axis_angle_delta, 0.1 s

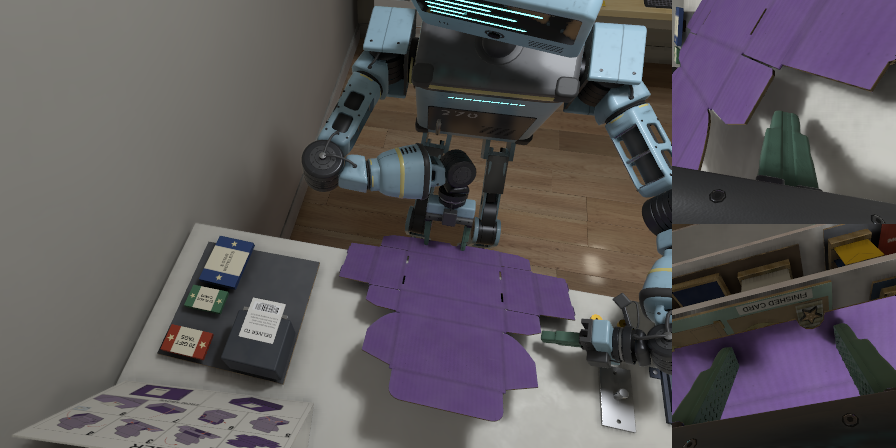R 403 -34 799, 40 2 -92, 0 100 2, 80. L 629 197 862, -11 -84 -53, -1 53 -85, 0. Base. Camera 1036 -83 1812, -52 -20 -83, -24 97 -7

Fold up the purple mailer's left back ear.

right position: 0.0 0.0 0.3; rotation: 0.78 0.54 0.33 0.1
left position: 0.0 -3.0 -1.0; rotation: 0.94 -0.04 0.35 0.2
